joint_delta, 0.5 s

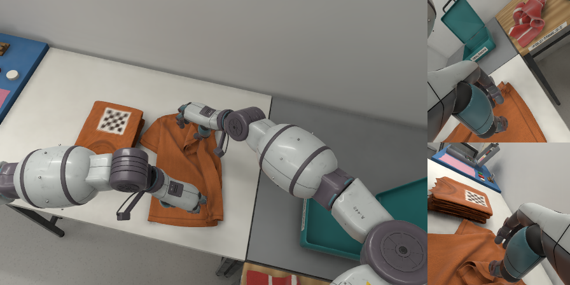R joints -29 125 56 99 125 -25 -27, 826 -206 89, 15 21 -97, 63 74 25, 36, tips 22 31 153, 30 88 155, 6 87 154. L joints 117 23 -76 114 86 -65 -11, 575 -182 84, 12 -2 -99, 15 99 0, 27, tips 21 -34 153, 30 -81 154, 6 -82 154. Torso joints 271. Base. Camera 295 -201 986, 47 -8 -88, -3 -100 7

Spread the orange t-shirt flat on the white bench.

R639557312558363595764492t500504499i500497500m500497500 L505450475495416519571499t500500500i500500500m500500500 B500500500
